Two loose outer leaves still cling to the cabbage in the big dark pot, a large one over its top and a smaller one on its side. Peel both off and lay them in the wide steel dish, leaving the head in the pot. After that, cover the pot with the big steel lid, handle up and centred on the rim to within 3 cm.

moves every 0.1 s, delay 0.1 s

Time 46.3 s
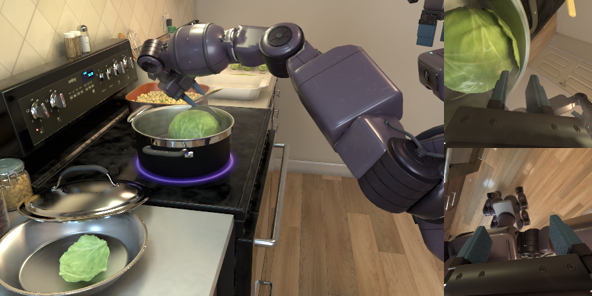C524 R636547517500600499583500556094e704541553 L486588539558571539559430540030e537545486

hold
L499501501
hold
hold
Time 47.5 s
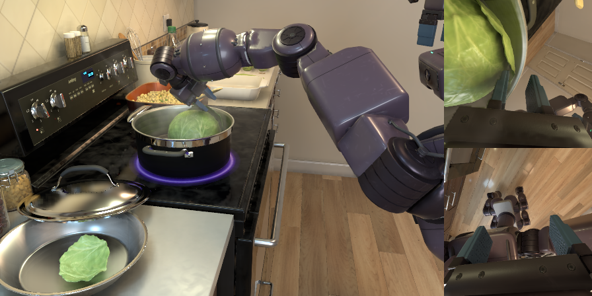C524 R636547517500600499583500556094e704541553 L493593541559571540558429540030e545546490

L506504504
L506504504
L504504503
hold
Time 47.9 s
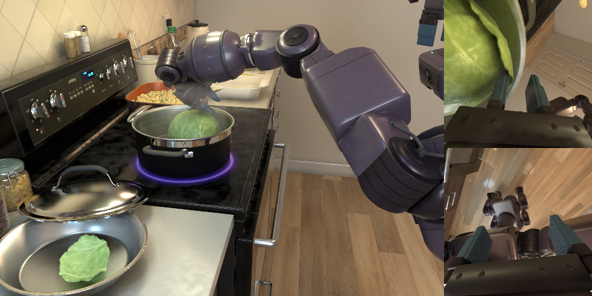C524 R636547517500600499583500556094e704541553 L496595543559571540558429540030e547547492

hold
hold
L499501499500500500495
L498502499
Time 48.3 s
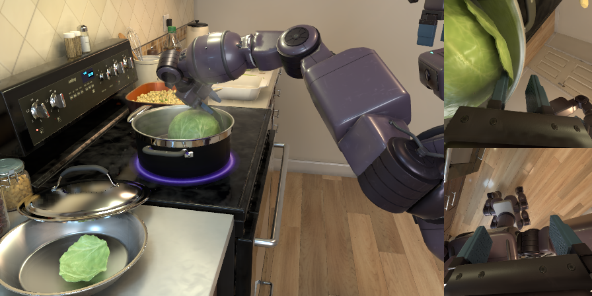C524 R636547517500600499583500556094e704541553 L496595543559571540558429540030e547547492

L498503498
L498503499500500500495
L498503498
L498503499500500500495
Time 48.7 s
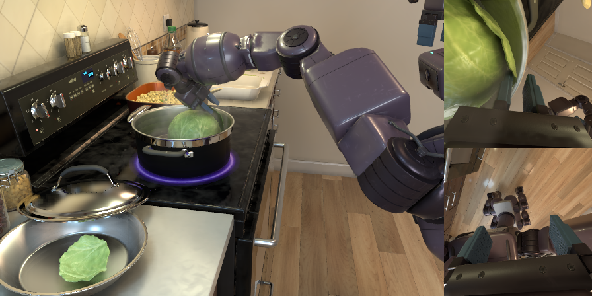C524 R636547517500600499583500556094e704541553 L496596543559571540558429540020e547548492

L498502499
L499501500500500500495
hold
L501500500500500500497
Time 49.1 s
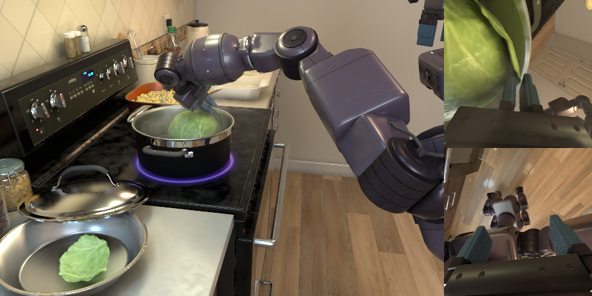C524 R636547517500600499583500556094e704541553 L495597542559571540558429540010e546548492

hold
L500499501500501500497
L500500500
hold
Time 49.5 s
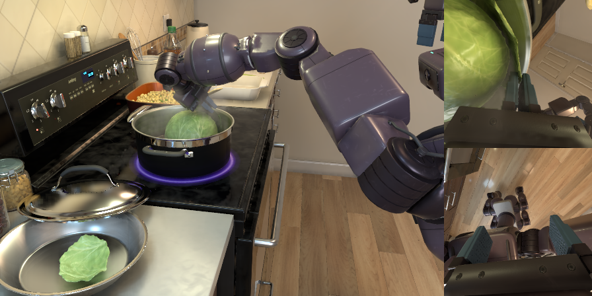C524 R636547517500600499583500556094e704541553 L495597542558571539558430540005e546548492

L501500502502500500505
hold
hold
hold
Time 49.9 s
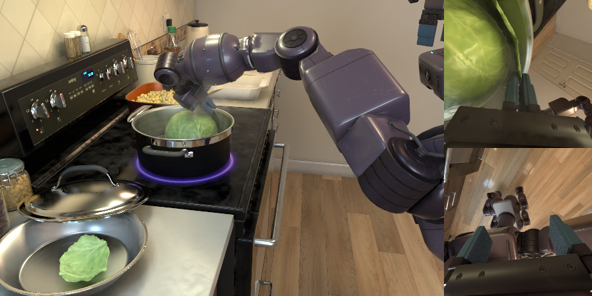C524 R636547517500600499583500556094e704541553 L495597542558571539559430541005e546548492

hold
hold
hold
L496500498
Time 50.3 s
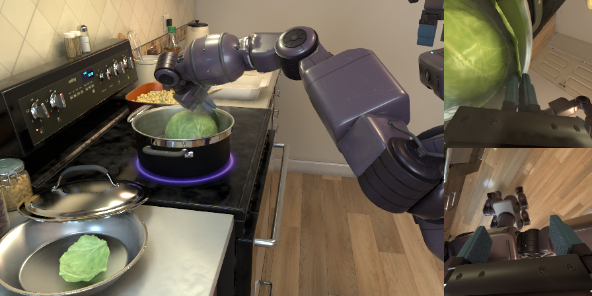C524 R636547517500600499583500556094e704541553 L495597542558571539559430540005e546548492

L490499494
L486499491
L487497492501500499505
L494490497501500499505
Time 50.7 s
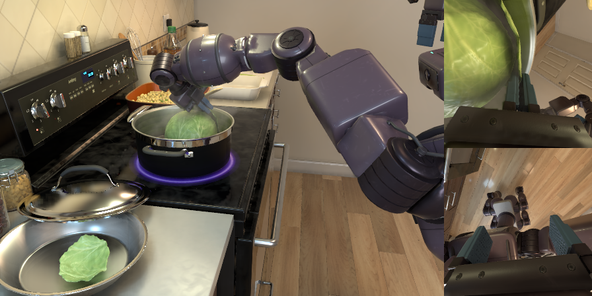C524 R636547517500600499583500556094e704541553 L492597540559570540558429540004e544548491

L503483502502500497500
L510477506503500496500
L511473507504500496500
L507466506501500499500
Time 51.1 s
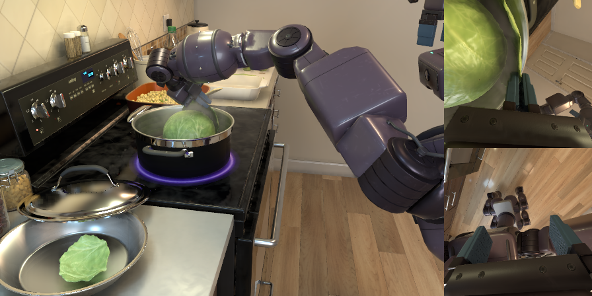C524 R636547517500600499583500556094e704541553 L492591540561567541555426538004e543546489

L503459503499501503500
L500452497496501507500
L496450488495500509500
L490462470493501511505
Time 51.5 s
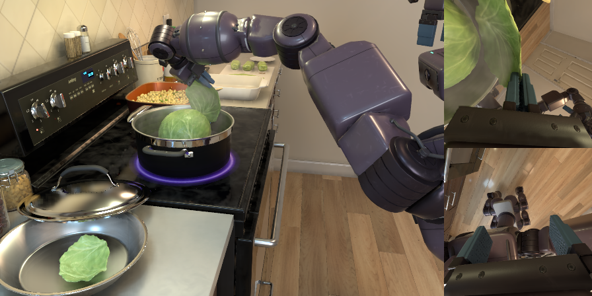C524 R636547517500600499583500556094e704541553 L494576541559570540558428539004e545540487

L485479454493502513500
L483493444493502513500e513483494
L483498442493502513500
L483501440493502512500
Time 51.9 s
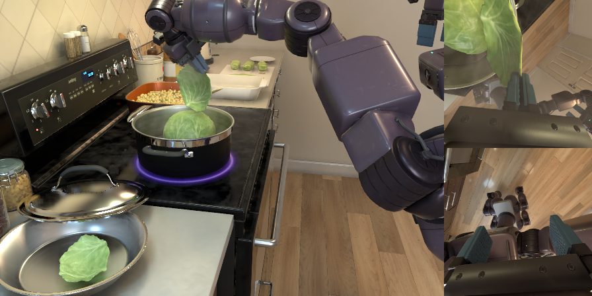C524 R636547517500600499583500556094e704542553 L488565525547582532569443544003e549532484

L483501440493502512500
L482502440493502512500
L481502441493503512500e502493495
L480503441493503512500e499493494
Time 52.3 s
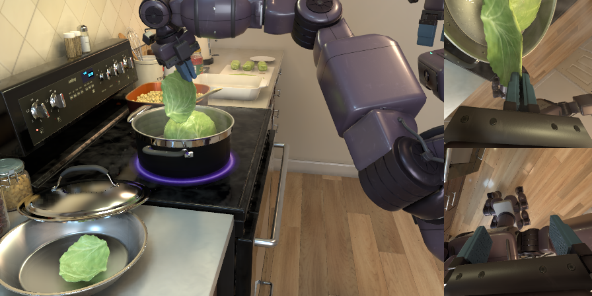C524 R636547517500600499583500556094e704542553 L482566502533591524578459547003e552529482

L479503441493502512500e497494494
L478503440493502513500e495496495
L476504441493502513505e492499496
L474506442493503512500e485510502
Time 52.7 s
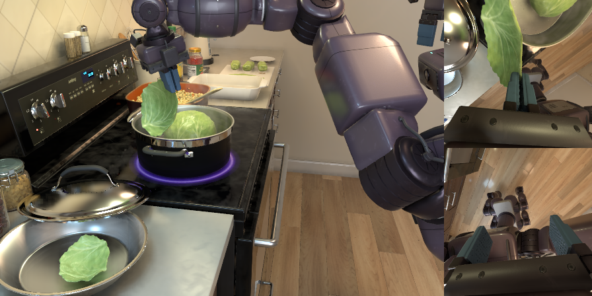C524 R636547517500600499583500556094e704541553 L474566478518597515585477547003e551526480

L473507443493502512500e481515503
L473508444493502512500e478521506
L473506444493502513500e477516501
L472507443493503513500e473518499
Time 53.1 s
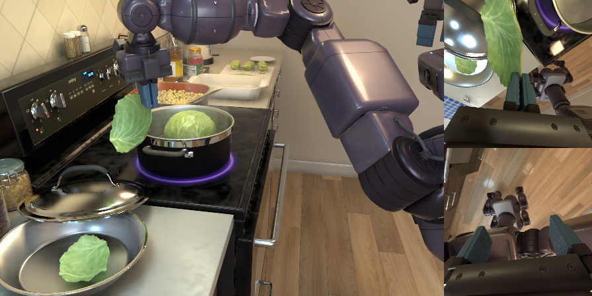C524 R636547517500600499583500556094e704542553 L462569453500600504589498546003e542532480

L471507444493502512500e471518496
L471508445493502512500e471514492
L472509445493502513500
L473515446493503514500
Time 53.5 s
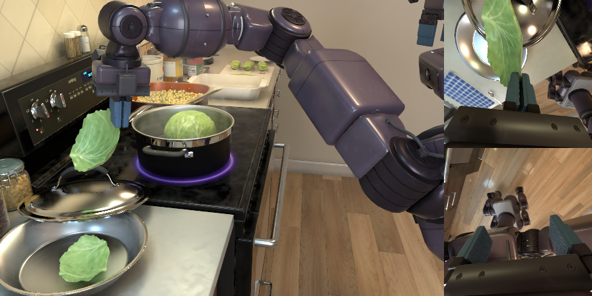C524 R636547517500600499583500556094e705541553 L452571434486599497589514543003e533537479

L475522449493502514500
L477532454493502513500
L481540460493502513500
L485546468493502513500e485515497
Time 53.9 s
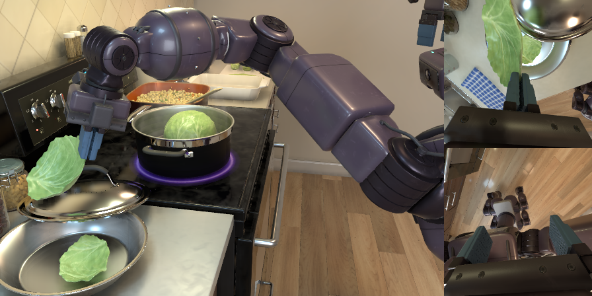C524 R636547517500600499583500556094e705541553 L442580413468594488586534538003e524541474

L488548477494502512500e487517499
L491547489e490518502
L494545500499500503500e492519504
L497539507500500501500
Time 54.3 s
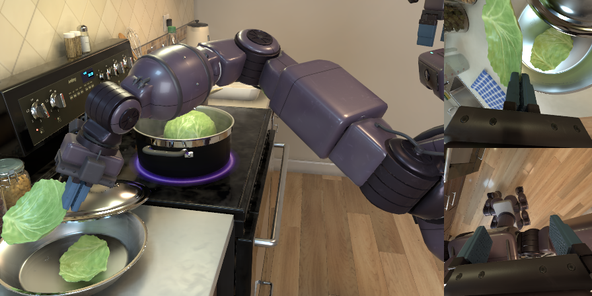C524 R636547517500600499583500556094e704541553 L437598403454587482581549532003e518548474

L499533510
L499525509
L499518506
L500510504
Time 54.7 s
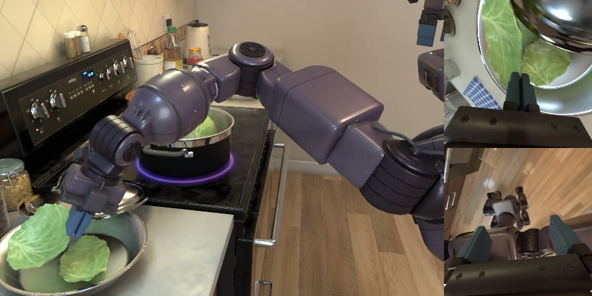C524 R636547517500600499583500556094e704542553 L436612407453586482580550533004e516555476

L500505502
hold
hold
hold
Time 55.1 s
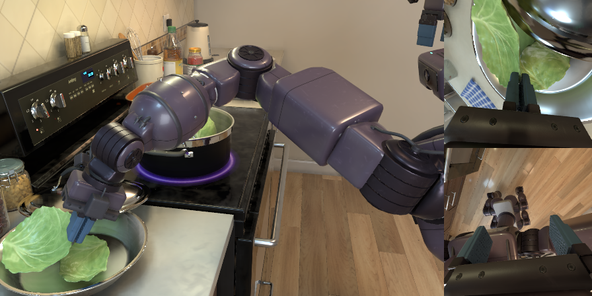C524 R636547517500600499583500556094e704542553 L436614407453586482580550533004e516555476

L500500501500501499526
hold
hold
hold
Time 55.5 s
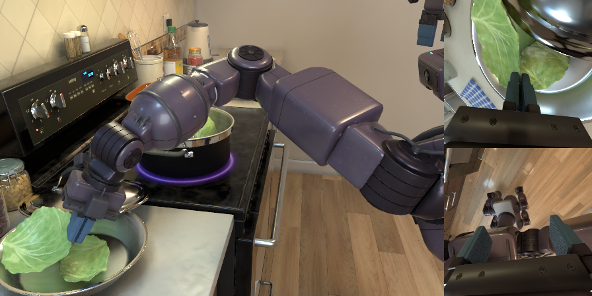C524 R636547517500600499583500556094e704542553 L436614407454587482580550533004e516555476

hold
hold
hold
hold
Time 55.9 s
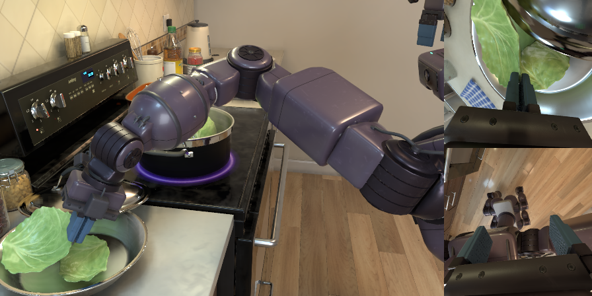C524 R636547517500600499583500556094e704542553 L436614407454587482580550533004e516555476

L500500501
hold
L500500500
hold
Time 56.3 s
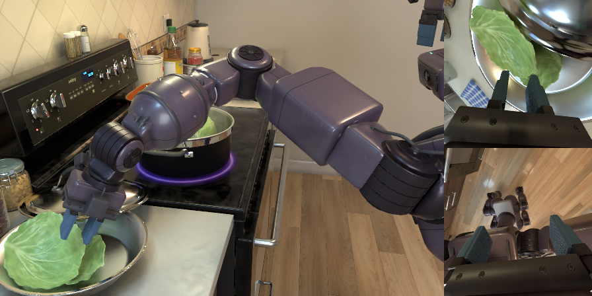C524 R636547517500600499583500556094e704542553 L436614407454587482581549532030e516555476

hold
hold
L502496501
L506489502
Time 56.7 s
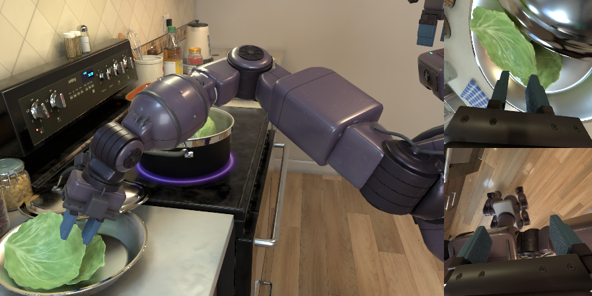C524 R636547517500600499583500556094e704542553 L436614407454587482581549532030e516555476

L508482505
L508479506499501500500
L505479508498505498500
L502482509497510496500e507487499
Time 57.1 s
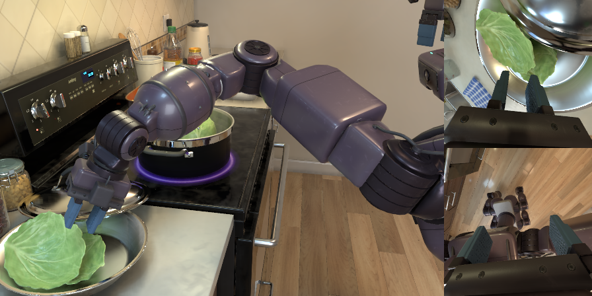C524 R636547517500600499583500556094e704542553 L438608409454587482581550532030e520553478

L499482511497514494500
L497482512496516493500
L496481514496518492500
L495483516495518492500
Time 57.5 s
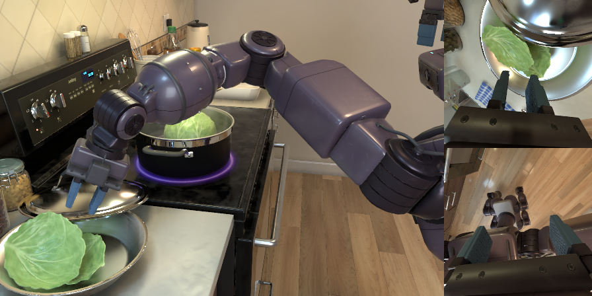C524 R636547517500600499583500556094e704541553 L438600413457589486588545515030e522547477

L494483518496518492500
L493485520496518493500
L492488521496518493500
L493492520495517492500
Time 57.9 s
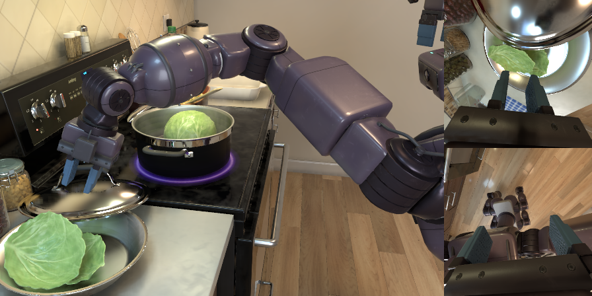C524 R636547517500600499583500556094e704541553 L436594420464593491593535490030e522544476

L493494519496517492500
L494495518496518492500e497495494
L494496518496518493500e497495494
L494497519496518493500
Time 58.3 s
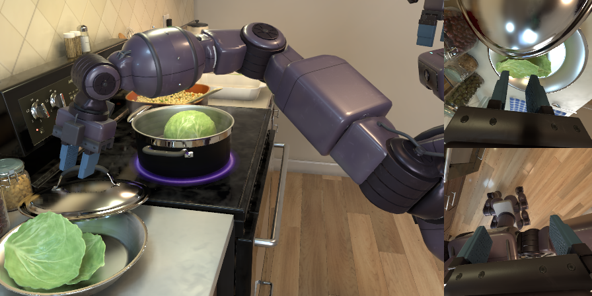C524 R636547517500600499583500556094e704541553 L433591428472596493591524465030e521543474

L493500521496517492500
L492500522496517492500
L492500522496518493500
L492499521496518493500
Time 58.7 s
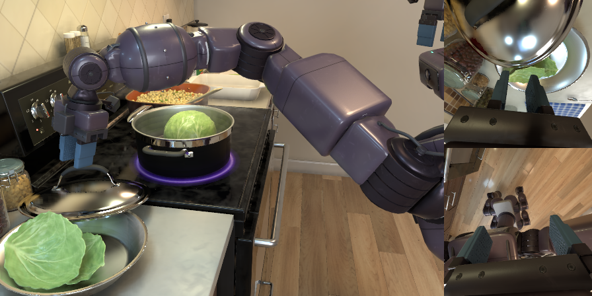C524 R636547517500600499583500556094e704541553 L430590436481598493581512443030e520543473

L492499522496518492500
L491501523496517492500
L492501522496518493500
L492500521496518493500
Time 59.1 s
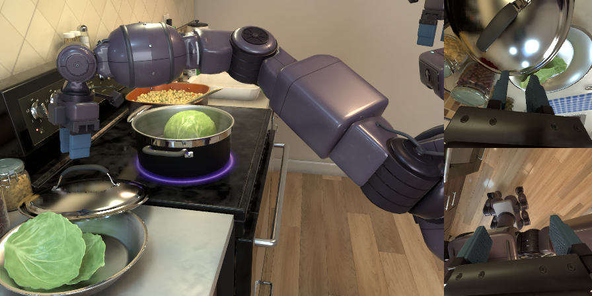C524 R636547517500600499583500556094e704541553 L427590445489599491565500424030e516545471

L492499522496518493500
L492500522495517492500
L492500522495517492500
L492500522496518492500
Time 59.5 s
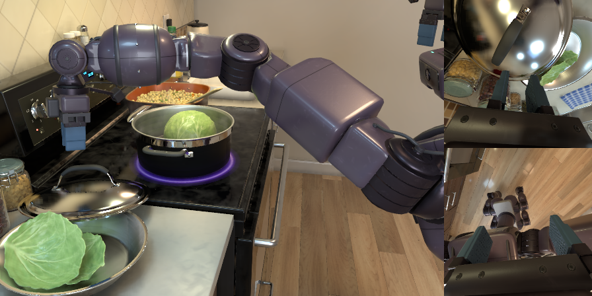C524 R636547517500600499583500556094e704541553 L424590453496599486544490411030e512549468

L492500520497516493500
L493500517497514494500
L495500513498511495500
L496500509498508497500
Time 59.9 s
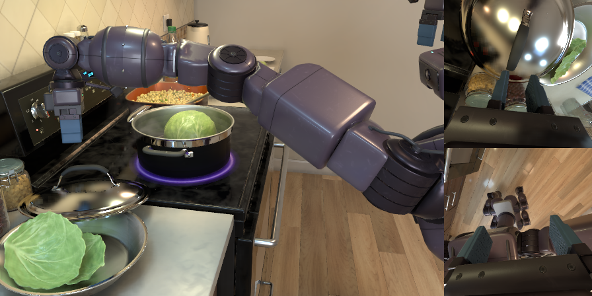C524 R636547517500600499583500556094e704541553 L421589462502598481521481404030e506554464

L498500505
L499500502500502500500
hold
hold
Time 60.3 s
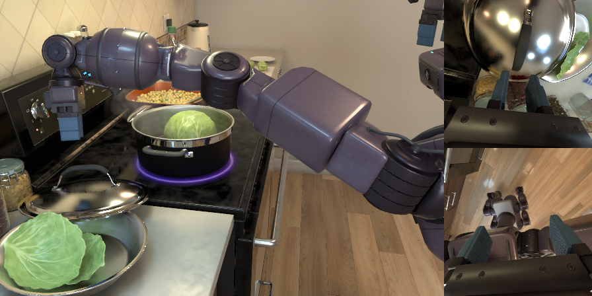C524 R636547517500600499583500556094e704541553 L420589464503598479513479403030e503556462

hold
L502505499500500500530
L504511498500501499500
L507517497500502499500
